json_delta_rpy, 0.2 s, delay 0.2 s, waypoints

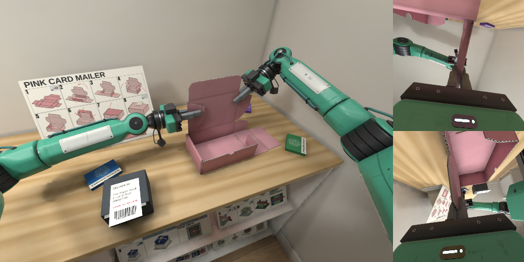R 703 -109 183, -34 73 -60, -90 -43 -1, 3. L 627 38 169, 44 -90 -1, 90 44 2, 8. Base. Camera 138 6 489, 77 5 -64, 7 -100 0

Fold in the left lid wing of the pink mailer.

{"right": {"position": {"x": 0.7, "y": 2.2, "z": -4.0}, "rotation": {"roll": -0.3, "pitch": 0.5, "yaw": -0.3}, "grip": 0.00}, "left": {"position": {"x": 3.2, "y": 0.6, "z": -7.7}, "rotation": {"roll": 1.5, "pitch": 0.6, "yaw": 0.5}, "grip": 0.00}, "base": {"forward": -0.3, "left": -0.1, "turn_left": 0.0}}
